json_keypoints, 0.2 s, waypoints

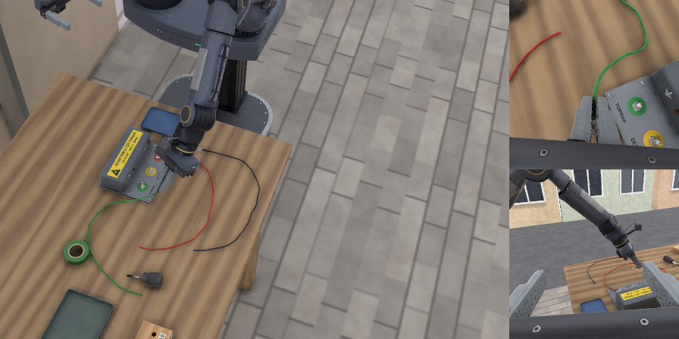R 414 -177 299, 23 97 -7, 97 -23 1, 110. L 690 187 73, 53 -22 -82, -39 -92 -1, 5. Camera 1550 689 1571, -55 -16 -82, -38 92 7
{"right": {"points": [386.4, -293.6, 307.0, 351.0, -162.1, 297.9, 477.5, -192.3, 299.5]}, "left": {"points": [626.7, 212.8, 171.4, 685.0, 175.0, 72.8, 694.9, 198.0, 73.0]}}

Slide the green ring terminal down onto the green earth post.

{"right": {"points": [386.3, -293.2, 307.1, 351.0, -161.7, 297.8, 477.4, -191.9, 299.5]}, "left": {"points": [623.7, 178.2, 168.4, 691.8, 151.4, 72.7, 696.8, 171.0, 72.9]}}
